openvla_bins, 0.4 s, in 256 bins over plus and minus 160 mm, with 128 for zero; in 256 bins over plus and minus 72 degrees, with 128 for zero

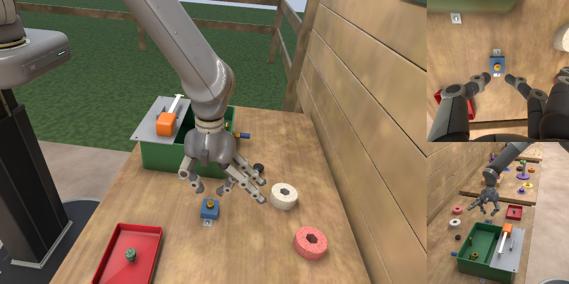R -8 112 654, 0 82 57, 99 9 -14, 29, tips 0 -28 176, 30 123 158, 0 25 178, -30 125 157. Base. Camera 565, 6 -82 -58

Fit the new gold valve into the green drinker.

132 126 130 128 124 127 50 128 128 128 128 128 128 128 128 128 128 128 128 128 128 128
